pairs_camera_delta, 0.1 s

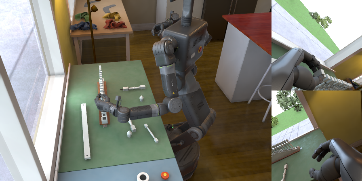R 171 -465 2005, -32 88 -35, -93 -22 30, 24, tips 15 27 124, 24 66 125, 6 66 125, -10 40 66, -22 39 59. L -207 31 1494, -18 -54 82, 98 -13 13, 10, tips 15 -34 124, 24 -58 126, 6 -59 125, -10 -42 56, -22 -41 51. Base. Camera 1893, 0 -80 -59

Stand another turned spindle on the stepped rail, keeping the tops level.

R: position x=+0 y=+0 z=+0 grip=+1 thumb thumb_x=+1 thumb_y=-1 thumb_z=+0 index index_x=+0 index_y=+0 index_z=+0 middle middle_x=+0 middle_y=+0 middle_z=+0 ring ring_x=+0 ring_y=+0 ring_z=+0 little little_x=+0 little_y=+0 little_z=-1 | L: position x=+0 y=+1 z=+1 rotation rx=-0.1 ry=+0.0 rz=+0.0 grip=-10 thumb thumb_x=+4 thumb_y=-23 thumb_z=-9 index index_x=-3 index_y=+13 index_z=-5 middle middle_x=+0 middle_y=+10 middle_z=-5 ring ring_x=+0 ring_y=+0 ring_z=+0 little little_x=+0 little_y=+0 little_z=+0
